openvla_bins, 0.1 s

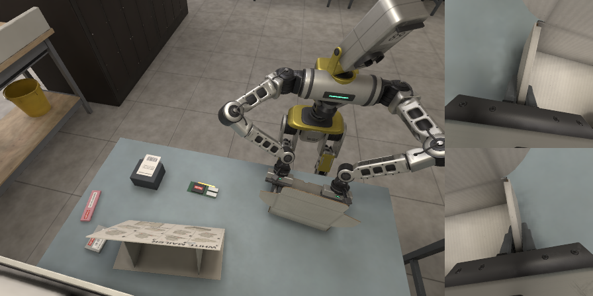R 232 218 1064, -16 90 40, -94 -26 21, 13. L 458 280 1021, -13 88 46, -94 -25 21, 10. Base. Camera 1008, -1 -61 -79

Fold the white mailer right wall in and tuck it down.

128 128 128 128 128 128 20 128 128 128 128 128 128 19 128 128 128
